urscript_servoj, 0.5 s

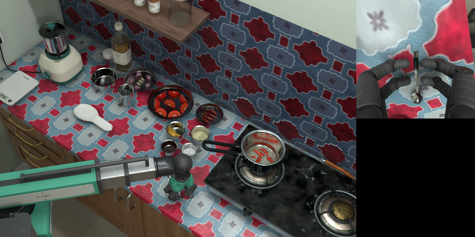R joints 89 79 79 4 -91 163, 81 -631 802, 7 2 -100, -32 95 0, 18, tips 19 -17 131, 18 17 131, -18 17 131, -18 -17 131. Torso joints 718. Camera -875 -470 2481, 62 -10 -78, -16 -99 0
servoj([1.5491, 0.079, 0.079, 0.0708, -1.5938, 2.8401])
rq_move(219)
set_thumb([0.019, -0.017, 0.131])
set_index([0.018, 0.017, 0.131])
set_middle([-0.018, 0.017, 0.131])
set_ring([-0.018, -0.017, 0.131])
set_torso([0.718])

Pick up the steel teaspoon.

servoj([1.5495, 0.079, 0.079, 0.0718, -1.5937, 2.8396])
rq_move(240)
set_thumb([0.019, -0.012, 0.131])
set_index([0.018, 0.012, 0.130])
set_middle([-0.018, 0.012, 0.131])
set_ring([-0.018, -0.012, 0.131])
set_torso([0.714])
